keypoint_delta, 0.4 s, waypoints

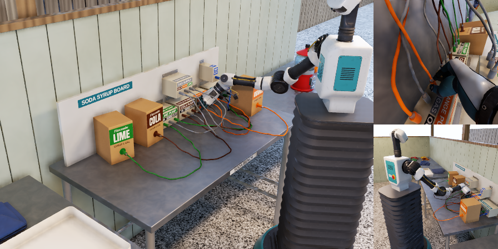R 107 993 2245, -44 76 48, -58 17 -80, 2, tips 16 34 124, 17 58 125, 7 45 62, -10 43 56, -22 42 51. Base. Camera 1053, 0 44 90, 100 -1 0

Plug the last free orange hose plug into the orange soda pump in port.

R500500500503500504498501497t500496500i500503500m500500501r500500500l501499501 B500500500
